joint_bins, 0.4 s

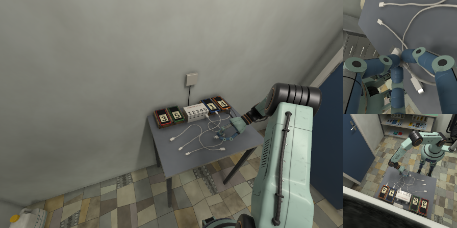R joints 46 53 80 41 86 25, 401 -231 82, 6 79 -60, -2 -60 -80, 8, tips 0 -8 143, 14 3 145, -13 3 145. Torso joints 279. Base. Camera 50 184 713, 68 -23 -70, -32 -95 0

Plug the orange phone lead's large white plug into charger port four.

136 101 197 212 64 137 0 128 128 128 128 128 128 128 128 128 128 128 128 128
